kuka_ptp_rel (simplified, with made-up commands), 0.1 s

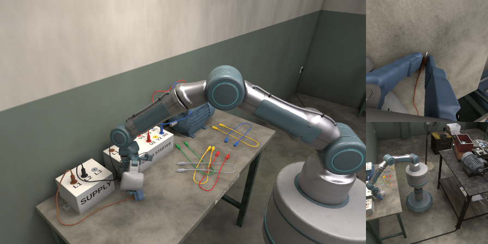R joints -48 60 68 14 65 -38, 416 512 13, -31 -2 -95, -93 20 30, 13. Torso joints 179. Base. Camera -196 765 731, 70 -50 -52, -56 -83 4

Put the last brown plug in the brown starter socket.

PTP_REL {A1 -0.55, A2 0.83, A3 -1.84, A4 -1.83, A5 2.16, A6 -2.86}
